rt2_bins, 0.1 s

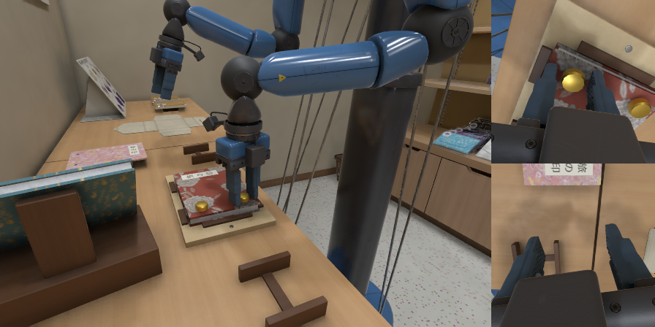R 468 -184 196, 30 6 -95, 45 -89 8, 66. L 279 192 47, 0 0 -100, 87 49 0, 34. Base. Camera 348 662 323, -14 -90 -40, -99 16 0

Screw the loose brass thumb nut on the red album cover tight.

0 128 128 128 128 128 128 76 128 128 128 128 128 169 216 128 128 128
